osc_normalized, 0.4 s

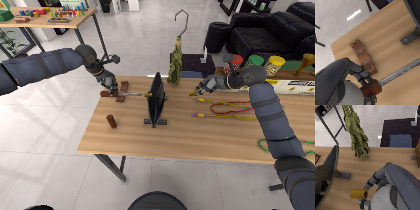R 570 -177 153, -12 70 -71, 96 -9 -25, 9, tips 16 31 124, 16 63 125, 6 45 63, -10 43 56, -22 42 51. L 591 229 116, -38 -10 -92, -92 3 38, 23, tips 15 -26 124, 24 -64 126, 5 -65 125, -10 -43 55, -22 -42 51. Base. Camera 127 1 589, 64 1 -77, 1 -100 0

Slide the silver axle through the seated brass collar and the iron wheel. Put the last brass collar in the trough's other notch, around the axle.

[0.050, 0.542, -0.021, 0.278, -0.013, 0.006, 1.00, 0.000, 0.000, 0.000, 0.000, 0.000, 0.000, 0.000, 0.000, 0.000, 0.000, 0.000, 0.000, 0.000, 0.000, 0.000, 0.000, -0.005, 0.000, 0.002, -0.003, -0.005, 0.83, 0.000, 0.000, 0.000, 0.000, 0.000, 0.000, 0.000, 0.000, 0.000, 0.000, 0.000, 0.000, 0.000, 0.000, 0.000, 0.000, 0.000, 0.000]
